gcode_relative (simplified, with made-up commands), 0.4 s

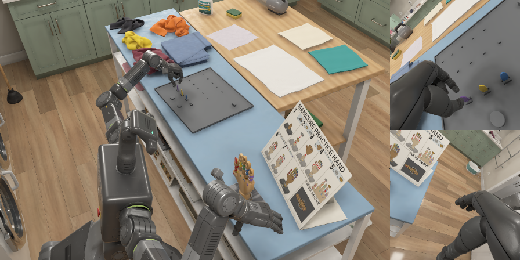R 411 -399 323, 0 0 -100, 100 0 0, 96, tips 15 -12 123, 21 106 124, 4 106 125, -13 107 122, -28 104 102. L 392 712 62, 8 3 -100, -95 -30 -8, 4, tips 15 -33 125, 15 -61 126, 6 -44 74, -10 -41 66, -22 -39 59. Base. Camera 146 -986 1296, 14 72 -68, 97 -24 -5

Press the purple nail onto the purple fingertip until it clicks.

T2 G91 G1 X0.6 Y0.2 Z-10.8 A0.0 B0.0 C-0.3 S0.6
T2 M100 (thumb) 0.0 -5.9 0.0
T2 M100 (index) 1.0 7.3 0.7
